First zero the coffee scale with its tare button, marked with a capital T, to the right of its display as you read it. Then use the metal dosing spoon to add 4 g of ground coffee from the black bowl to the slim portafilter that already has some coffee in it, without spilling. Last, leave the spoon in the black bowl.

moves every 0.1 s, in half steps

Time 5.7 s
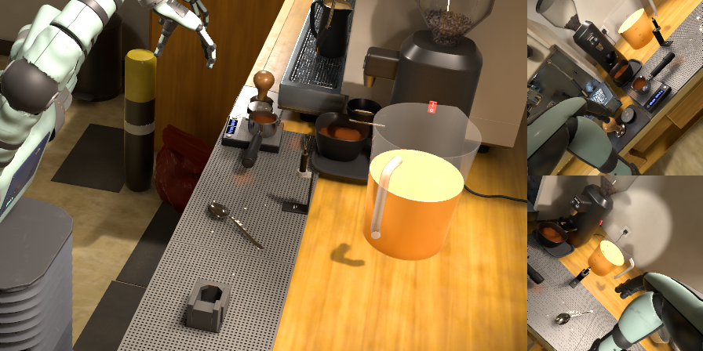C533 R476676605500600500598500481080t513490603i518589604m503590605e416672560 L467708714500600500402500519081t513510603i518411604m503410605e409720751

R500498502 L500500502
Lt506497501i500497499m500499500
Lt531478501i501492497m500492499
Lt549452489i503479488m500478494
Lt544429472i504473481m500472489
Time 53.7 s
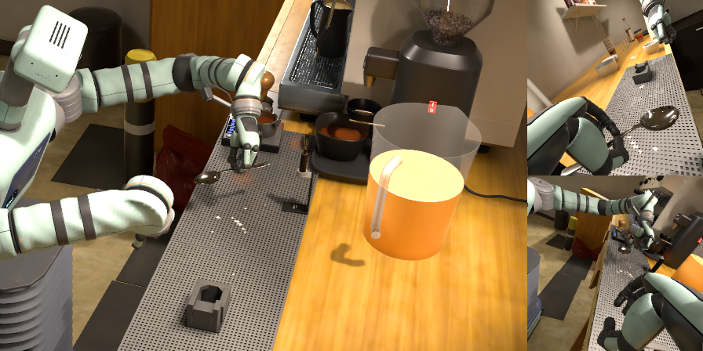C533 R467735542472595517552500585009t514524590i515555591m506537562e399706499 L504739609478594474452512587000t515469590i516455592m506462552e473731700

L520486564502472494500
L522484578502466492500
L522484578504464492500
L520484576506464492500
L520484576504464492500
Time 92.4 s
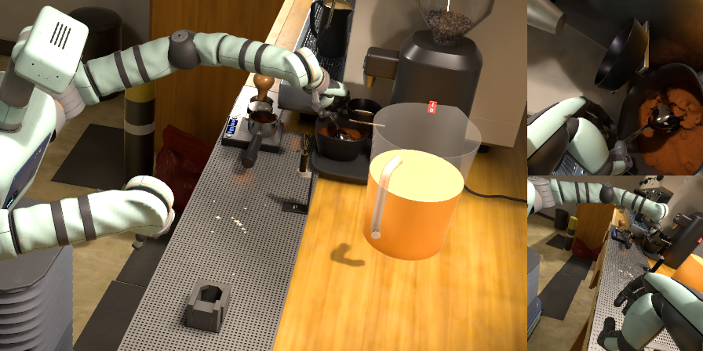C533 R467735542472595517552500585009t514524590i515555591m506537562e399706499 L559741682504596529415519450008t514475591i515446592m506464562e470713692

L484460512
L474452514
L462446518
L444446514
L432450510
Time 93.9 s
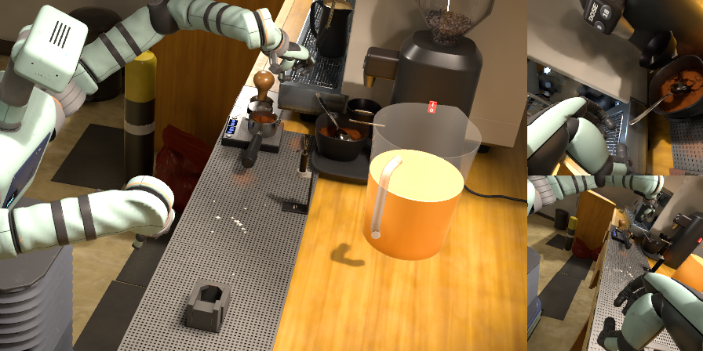C533 R467735542472594517552500585009t514524590i515555591m506537562e399706499 L534721683505595529415519451013t514479591i514442591m506464562e457699708

L424472470t499515506i499482507
L420470468t499514508i499489507
L418472468i500492506
L420472468
L424472470498498504500
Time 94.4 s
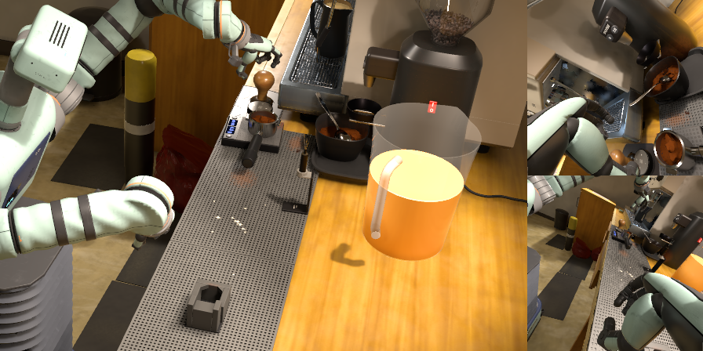C533 R467735542472594517552500585009t514524590i515555591m506537562e399706499 L511713673505595529415520451041t513497599i513424599m506464562e448691711

L438476476t500501500
L454484482500498502500
L476492492
L492496500
hold
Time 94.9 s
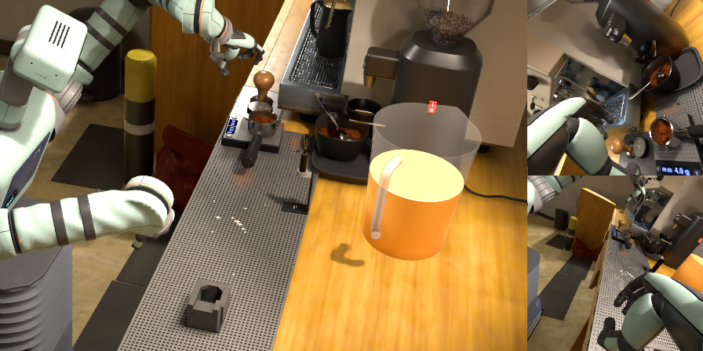C533 R467735542472595517552500585009t514524590i515555591m506537562e399706499 L503711669504596529415519450041t513498599i513424599m506464562e443685709

hold
hold
hold
hold
hold
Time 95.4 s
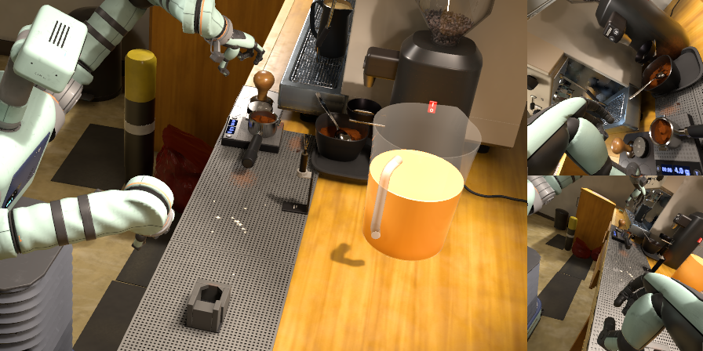C533 R467735542472595517552500585009t514524590i515555591m506537562e399706499 L503711669504596529415518450041t513498599i513424599m506464562e443685709

hold
hold
hold
hold
hold
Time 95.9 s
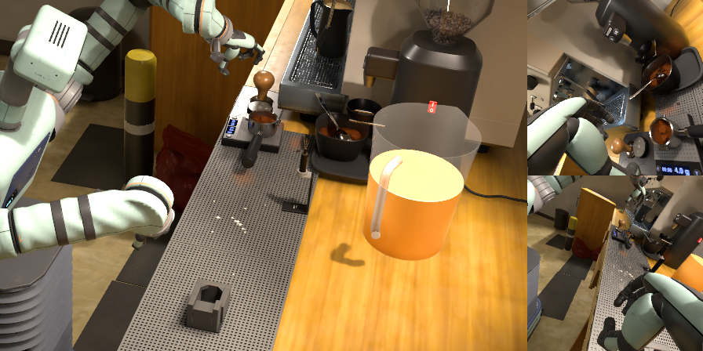C533 R467735542472595517552500585009t514524590i515555591m506537562e399706499 L503711669504596529415518450041t513498599i513424599m506464562e443685709

done
